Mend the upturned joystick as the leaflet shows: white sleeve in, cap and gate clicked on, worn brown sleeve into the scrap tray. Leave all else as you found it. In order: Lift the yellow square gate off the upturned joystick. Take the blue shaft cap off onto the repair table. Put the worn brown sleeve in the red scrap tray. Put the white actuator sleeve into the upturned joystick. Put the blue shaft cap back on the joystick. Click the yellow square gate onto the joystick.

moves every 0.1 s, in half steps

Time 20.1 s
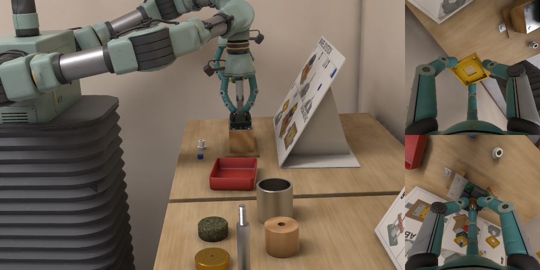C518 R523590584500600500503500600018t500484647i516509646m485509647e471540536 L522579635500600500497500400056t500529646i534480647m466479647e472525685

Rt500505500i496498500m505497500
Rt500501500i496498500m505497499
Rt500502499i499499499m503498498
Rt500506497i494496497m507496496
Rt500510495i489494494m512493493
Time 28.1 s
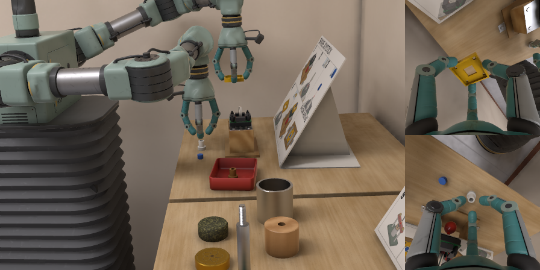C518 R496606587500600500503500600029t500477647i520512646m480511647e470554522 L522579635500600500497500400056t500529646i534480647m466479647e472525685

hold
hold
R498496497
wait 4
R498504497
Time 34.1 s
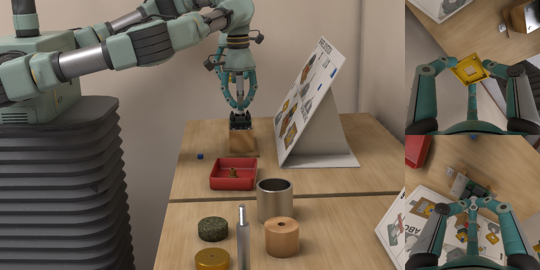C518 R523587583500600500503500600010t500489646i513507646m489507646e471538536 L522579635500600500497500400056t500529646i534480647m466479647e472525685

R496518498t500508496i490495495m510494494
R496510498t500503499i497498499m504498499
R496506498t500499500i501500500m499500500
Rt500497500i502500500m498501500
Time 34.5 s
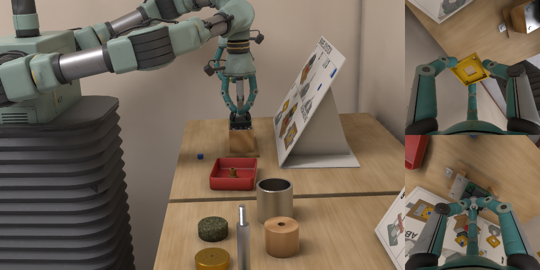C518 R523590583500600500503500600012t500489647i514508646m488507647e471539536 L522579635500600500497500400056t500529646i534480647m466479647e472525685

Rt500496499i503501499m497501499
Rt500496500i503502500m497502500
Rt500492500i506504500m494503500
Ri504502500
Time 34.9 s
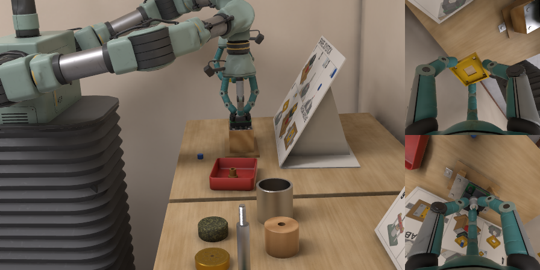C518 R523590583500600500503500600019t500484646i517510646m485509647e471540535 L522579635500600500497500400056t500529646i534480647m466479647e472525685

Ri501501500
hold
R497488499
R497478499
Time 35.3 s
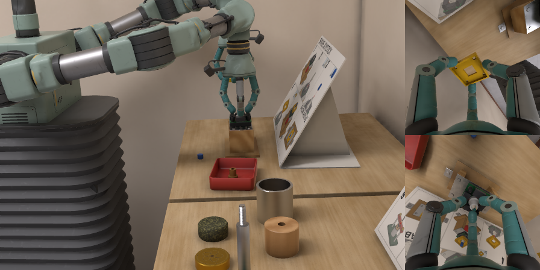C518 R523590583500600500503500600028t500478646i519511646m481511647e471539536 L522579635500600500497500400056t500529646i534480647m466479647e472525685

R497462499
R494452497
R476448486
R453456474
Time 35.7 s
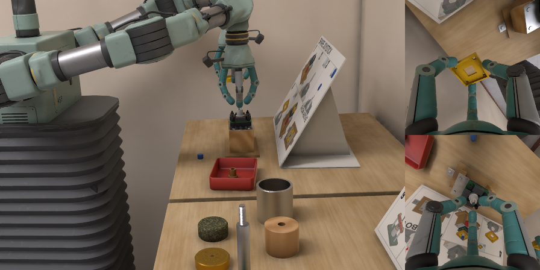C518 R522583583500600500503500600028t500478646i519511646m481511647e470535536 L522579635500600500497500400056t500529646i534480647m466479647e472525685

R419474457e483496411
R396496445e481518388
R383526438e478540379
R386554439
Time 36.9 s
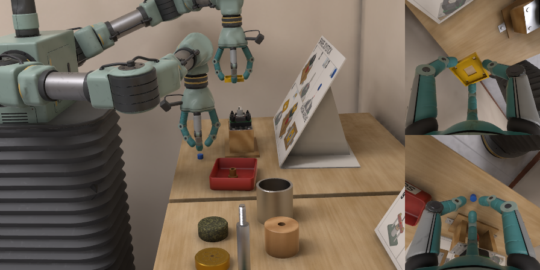C518 R495608568500600500503500600028t500478646i519511646m481511647e464555506 L522579635500600500497500400056t500529646i534480647m466479647e472525685

R497504499
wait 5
R498498501
hold
R501498502
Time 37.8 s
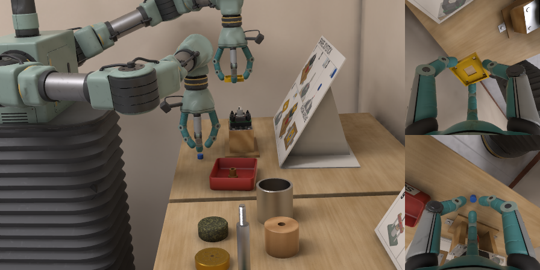C518 R495609568500600500503500600028t500478646i519511646m481511647e464556505 L522579635500600500497500400056t500529646i534480647m466479647e472525685

hold
hold
R497496499
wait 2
R496512500
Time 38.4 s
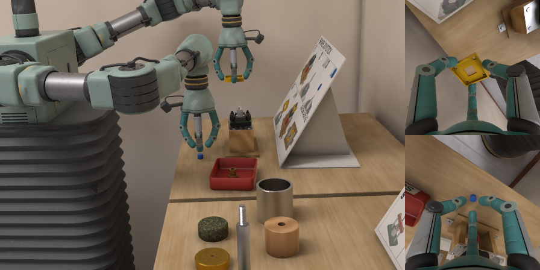C518 R495608569500600500503500600028t500478646i519511646m481511647e464556506 L522579635500600500497500400056t500529646i534480647m466479647e472525685

R494526501
R494534501
R496532500t500504501i497498501m504498500
R496522500m505497500
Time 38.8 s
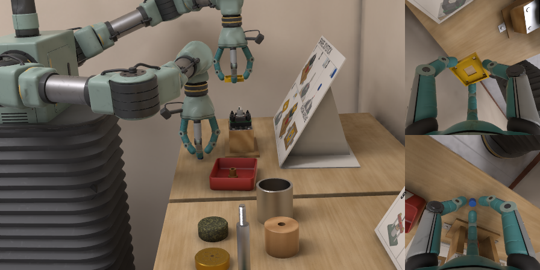C518 R495613569500600500503500600025t500480647i518511647m482511647e464559506 L522579635500600500497500400056t500529646i534480647m466479647e472525685

R497514499t500505500i496497500
R498506501t500506500i495497500m505497500
Rt500506500i495497500m505497500
Rt500506500i495497500m505497500
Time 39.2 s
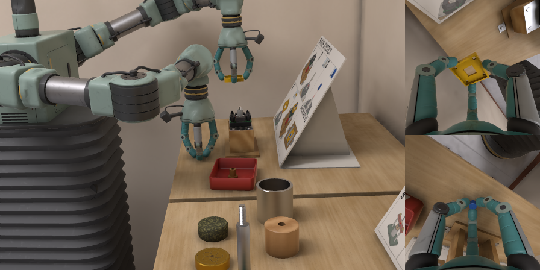C518 R495615569500600500503500600013t500486647i513508647m487507647e464560506 L522579635500600500497500400056t500529646i534480647m466479647e472525685

Ri495497500m503498500
Rt500506496i492495495m508495495
Rt500512493i485491490m515491490
R497498499t500517490i479488485m521488485
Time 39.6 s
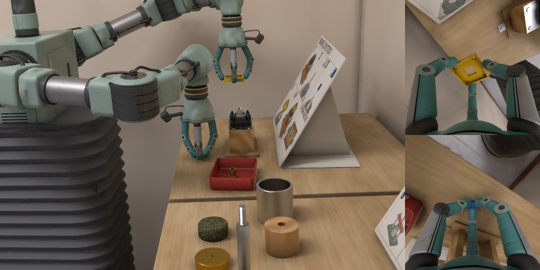C518 R495615569500600500503500600009t500488646i512506647m489506647e464560506 L522579635500600500497500400056t500529646i534480647m466479647e472525685

R497486499
R497472499t500516491i480489487m520489487
R497454499
R500438500
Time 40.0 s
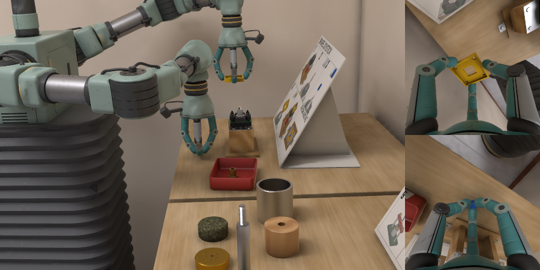C518 R495611569500600500503500600009t500488646i511506646m489506646e464558506 L522579635500600500497500400056t500529646i534480647m466479647e472525685

R505414504
R514394508
R528382516
R543382526
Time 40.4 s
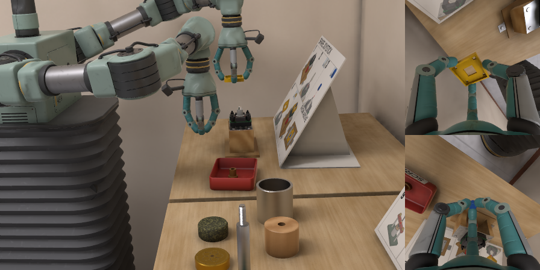C518 R497596570500600500503500600009t500488646i511506646m489506646e465548508 L522579635500600500497500400056t500529646i534480647m466479647e472525685

R562396536
R580412546
R593434552
R598454554
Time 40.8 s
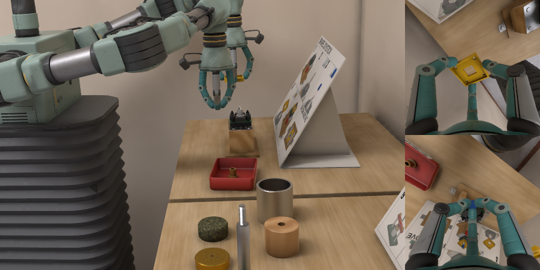C518 R510583577499600500503500600009t500488646i511506646m489506646e467537520 L522579635500600500497500400056t500529646i534480647m466479647e472525685

R591476549
R577492541
R550506526
R527514514
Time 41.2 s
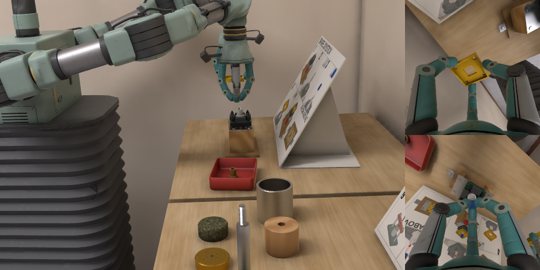C518 R521581583499600500503500600009t500488646i511506646m489506646e470534536 L522579635500600500497500400056t500529646i534480647m466479647e472525685

R509514504
hold
Ri480490487
hold
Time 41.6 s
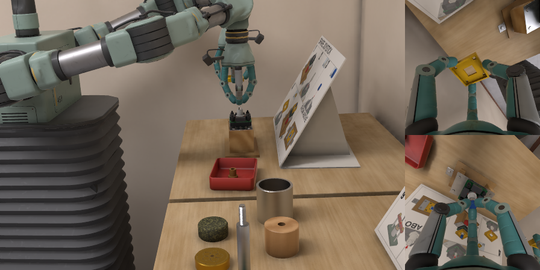C518 R522583584500600500503500600009t500488646i511506646m489506646e470535537 L522579635500600500497500400056t500529646i534480647m466479647e472525685

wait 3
R496498498
hold
hold
R498502497
R499506494
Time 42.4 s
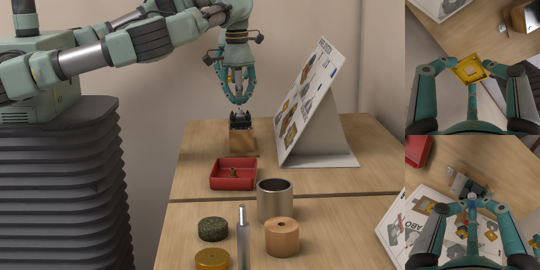C518 R522584584500600500503500600009t500488646i511506646m489506646e470535537 L522579635500600500497500400056t500529646i534480647m466479647e472525685

R499510494
R498514497
R496518498
R497520499
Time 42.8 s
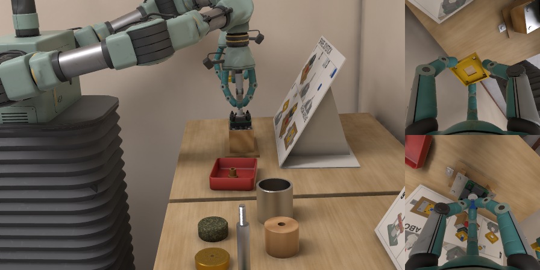C518 R523586584500600500503500600009t500489646i511507646m489506646e471536536 L522579635500600500497500400056t500529646i534480647m466479647e472525685

R496524498
R496520498
R496520498
hold
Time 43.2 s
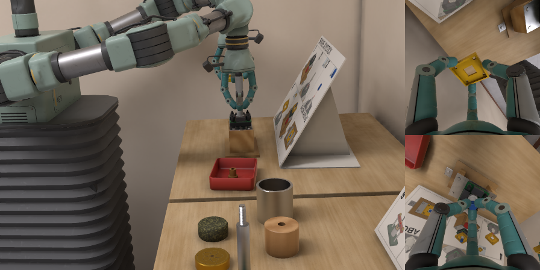C518 R522587584501600500503500600009t500489646i511506646m488506646e471538536 L522578635500600500497500400056t500529646i534480647m466479647e472525685

R496510498t500514493
R496502498
R496496498
R496492498
R496492498
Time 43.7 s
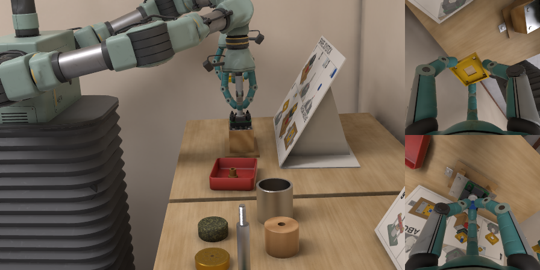C518 R523587584500600500503500600009t500489646i511506646m488506646e471537536 L522579635500600500497500400056t500529646i534480647m466479647e472526685

hold
hold
Ri480490488m521489486
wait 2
R496496498t500507496i489495494m511494494
R496498498t500499500i500499500m500499500
Rt500498500i501500500m499501500
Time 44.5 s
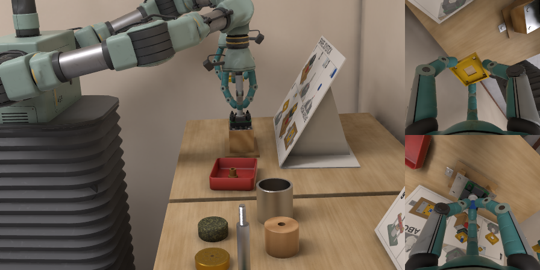C518 R523587584500600500503500600010t500488646i511507646m488507647e471537536 L522579635500600500497500400056t500529646i534480647m466479647e472525685

R496496498t500500499m500500499
R496482498t500499499i501500499m499500499
R495464496t500498500i502501499m498501500 L498498497
R489448485t500488501i510506500m490506500 L496496486
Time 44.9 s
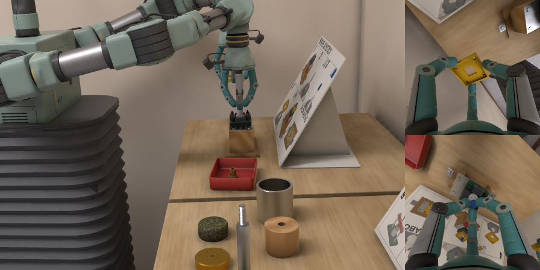C518 R523585583500600500503500600014t500486646i513508646m486508646e470536536 L522579635500600500497500400056t500529646i534480647m466479647e472525685

R479444468t500480501i517510500m484510500 L496494470
R461452437t500474500i522513500m479513500 L498494437
R446466411 L499496406
R436476389 L499496378
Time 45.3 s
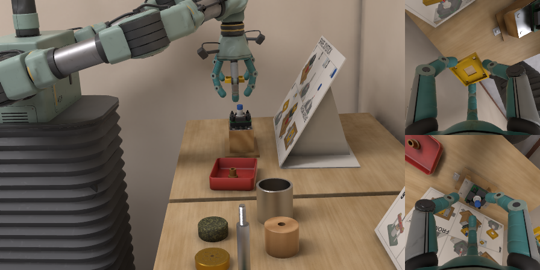C518 R519578577500600500503500600061t500461647i533519646m467519647e468531528 L522578628500600500497500400056t500529646i534480647m466479647e474525680

R430484383i504502500e463506373 L499496362
R427486383e456506376 L497496356
R427486383 L497498356
R428484384 L497498356
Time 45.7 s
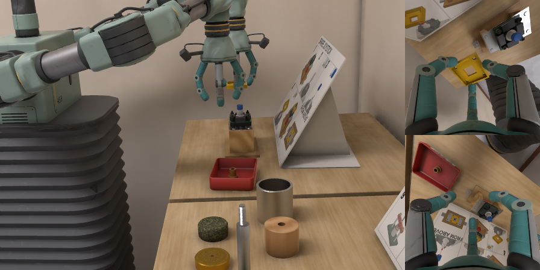C518 R508576559501600500503500600069t500457646i537521646m463522647e461531508 L522578607500600500497500400056t500529646i534480647m466479647e478525662

R430484388 L498500360
R437486400 L497504375
R446488416 L496510398
R460492440 L496516433
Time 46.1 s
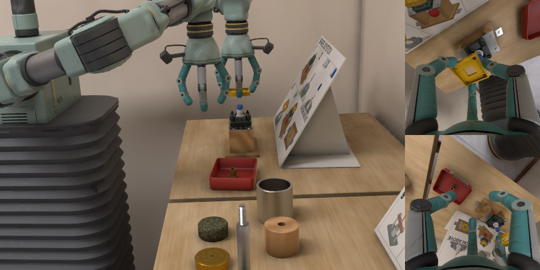C518 R500574544501600500503500600069t500457646i537521646m463522647e452531492 L523579589500600500497500400056t500529646i534480647m466479647e478526641

R472494460 L498520464
R484494481 L498516489
L499510498
R496496498
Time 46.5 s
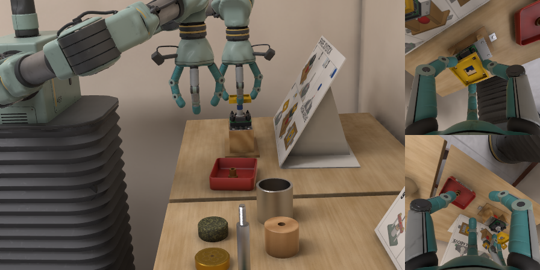C518 R496573537500600500503500600069t500457646i537521646m463522647e448531488 L523582582500600500497500400056t500529646i534480647m466479647e478528637

hold
hold
hold
hold
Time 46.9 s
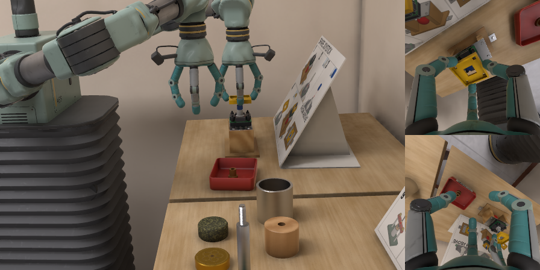C518 R496573536500600500503500600069t500457646i537521646m463522647e448531487 L523582582500600500497500400056t500529646i534480647m466479647e478528637

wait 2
L496498505
R499496505 L495498507
R500496507
hold
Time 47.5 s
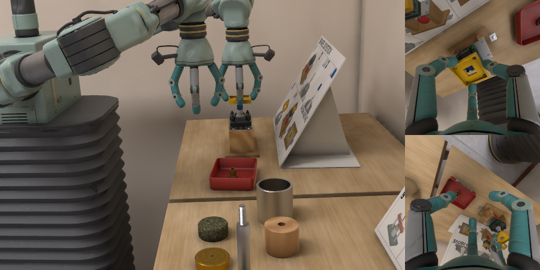C518 R496573537500600500503500600069t500457646i537521646m463522647e448531488 L523582582500600500497500400056t500529646i534480647m466479647e478528637

hold
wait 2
L496504505
L496512505502500499500
L496522505
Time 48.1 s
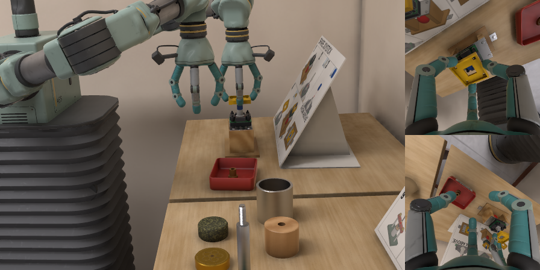C518 R496573537500600500503500600069t500457646i537521646m463522647e448530488 L522583583500600500497500400056t500529646i534480647m466479647e478529638

L498530504e508528498
L497532502e509532499
L497530502
L497524502
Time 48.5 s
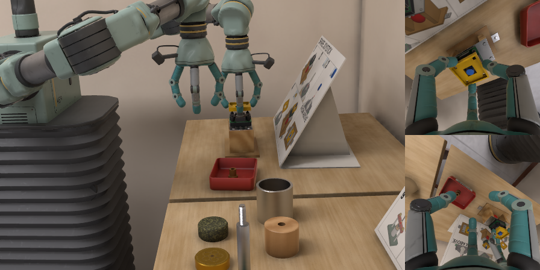C518 R496573537500600500503500600069t500457646i537521646m463522647e448531488 L522587583500600501497501400056t500529646i534480647m466479647e479532639

L498518504
L498512504
L498508504t500497499i488503498m512503498
Lt500499499i496501499m504501499
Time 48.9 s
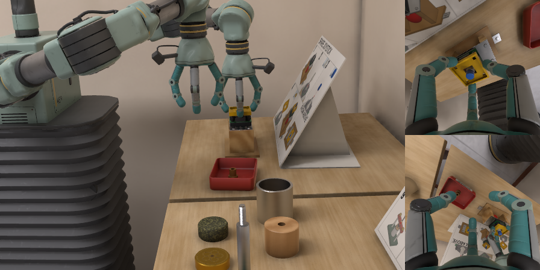C518 R496573537500600500503500600069t500457646i537521646m463522647e448531488 L522590583501600501497501400057t500529646i534480647m466479647e480534639

Lt500501500i501500500m499500500
Lt500502500i501499500m498499500
Lt500503500i502498500m497498500
L497498502t500504500i503497500m497497500
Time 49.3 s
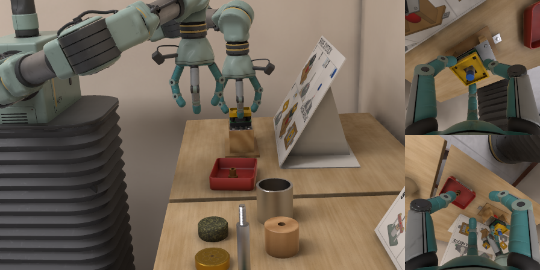C518 R496573537500600500503500600069t500457646i537521646m463522647e448531488 L523591583501600501497501400061t500532646i536479647m463479647e480534639

Lt500514500i509494500m492495500
Lt500513500i506497500m494497500
Li502499500m498499500
Li498502500m502502500
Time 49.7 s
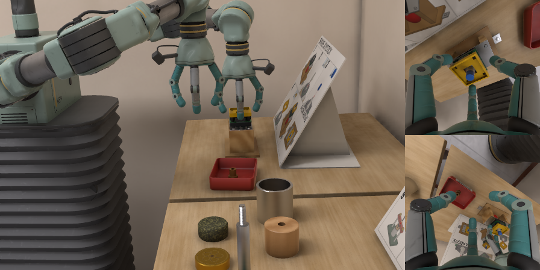C518 R496573537500600500503500600069t500457646i537521646m463522647e448531488 L522591583501600501497501400079t500544646i543475647m457475647e480534639

L497494502
L498478504
L496460505498500501500
L497460515
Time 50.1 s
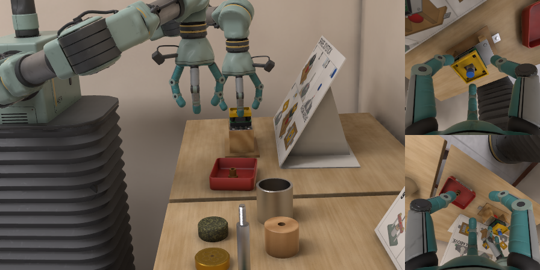C518 R496573537500600500503500600069t500457646i537521646m463522647e448531488 L522588583500600501497501400077t500546646i541477647m460477647e479533639

L497472523t500496500i496502500m504502500
L500488523t500488500i489506500m511506500
L498498517t500488500
Lt500496500i496502499m504502499
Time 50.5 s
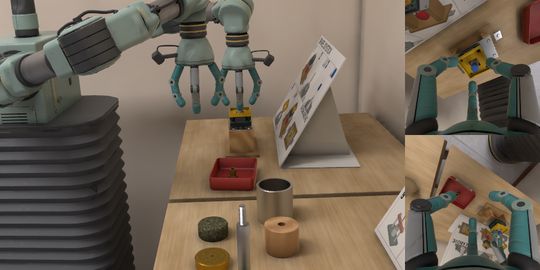C518 R496573537500600500503500600069t500457646i537521646m463522647e448531488 L523586585500600500497500400056t500535647i532481647m468482647e479531641

L498500504t500496499i494504498m506504498
R497498502 Lt500497500i496502500m503502500
Lt500497500i496502500m503502500
Lt500494499i493504499m507504499
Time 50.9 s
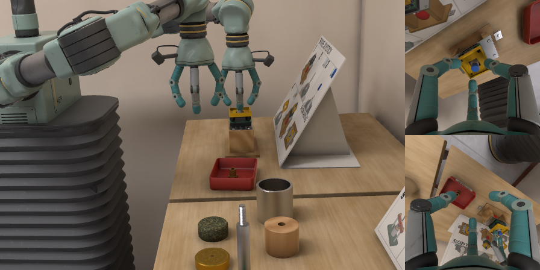C518 R496573537500600500503500600069t500457646i537521646m463522647e448531488 L523586585500600500497500400049t500533646i528484646m472484646e479531642

Lt500499500i499501500m501501500
Lt500501500m499499500
L498502501t500502501m498499501
L498504501m499499501
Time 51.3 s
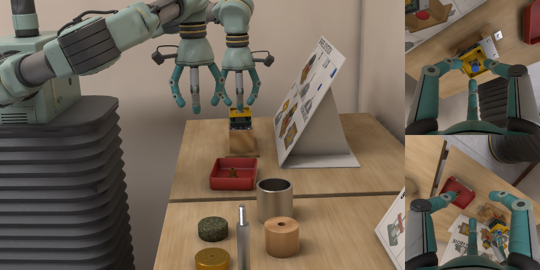C518 R496573537500600500503500600069t500457646i537521646m463522647e448531488 L523586585500600500497500400046t500532646i527485646m473484646e479531641

L498506501
L498506504
L498510504
L498514504
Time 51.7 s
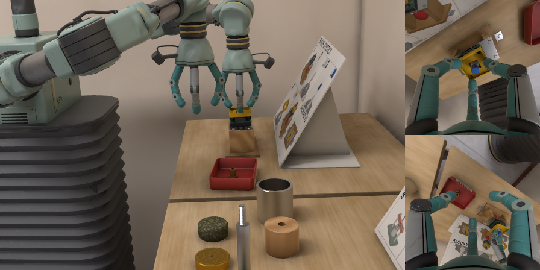C518 R496573537500600500503500600069t500457646i537521646m463522647e448531488 L523588585500600500497500400047t500532647i527485646m473484647e480532642

L498518504
L497522502
L497526502t500499500i501499500
L498530501i501499501
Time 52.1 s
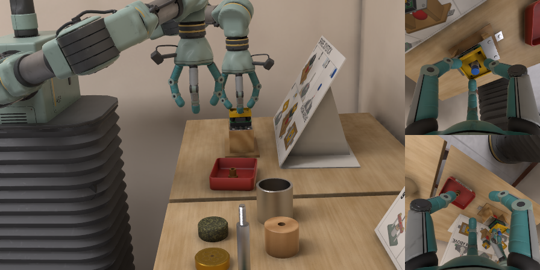C518 R495573537500600500503500600069t500457646i537521646m463522647e448531488 L523588585501600500497500400047t500533647i528485646m473484646e480533642

hold
L499528503i500499501m499500501
Lt500495499i496502500m504503500
Lt500491497i491504498m508505498
Lt500490497i489505497m510506498
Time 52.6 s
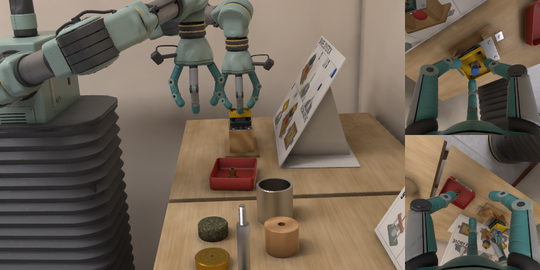C518 R495573537500600500503500600069t500457646i537521646m463522647e449531488 L523589585501600500497500400046t500532647i527485645m474485645e480533641

Li489506497
Lt500490497m508505498
Lt500504502i508496503m492496503
L498516513t500509504i512493504m487493504
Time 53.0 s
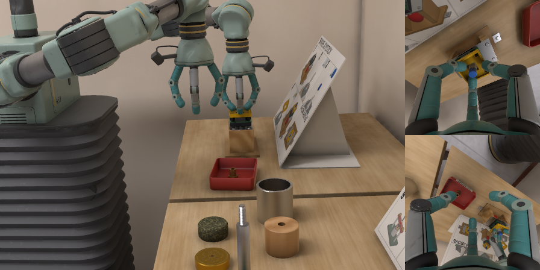C518 R496573537500600500503500600069t500457646i537521646m463522647e448531488 L523589584501600498496498400030t500528644i519489643m482489643e480534642

L498500513t500519503i519489503m481489503
L498480508t500520502i519489502m480488502
L498450504t500520502i520488502m479487502
L495418503t500508500i519489502m479488502
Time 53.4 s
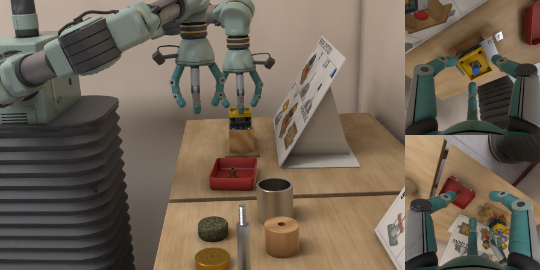C518 R496573537500600500503500600069t500457646i537521646m463522647e449531488 L523586586500600500497500400076t500550647i538478646m462478646e480532642

L484392509t500497500i506496501m494496501
L473384518t500493499i498501500m502502500
L467396524i495503500m506504500
L468414525t500497500i495503500
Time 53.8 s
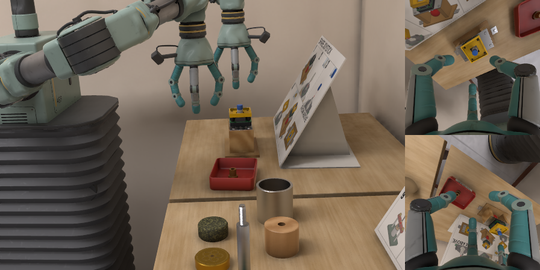C518 R496573537500600500503500600069t500457646i537521646m463522647e448531488 L520570587500600500497500400073t500544646i539477647m461478647e476522642

L473440521
L479460515
L485476511
hold
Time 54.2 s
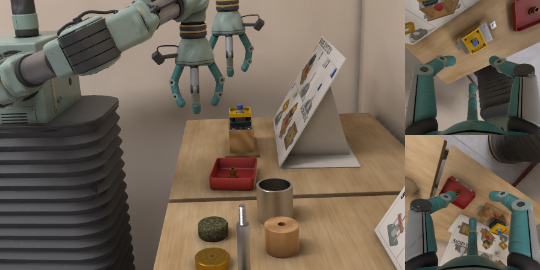C518 R496573537500600500503500600069t500457646i537521646m463522647e448531488 L517564589500600500497500400070t500543647i537478647m462478647e474517644

hold
hold
hold
hold
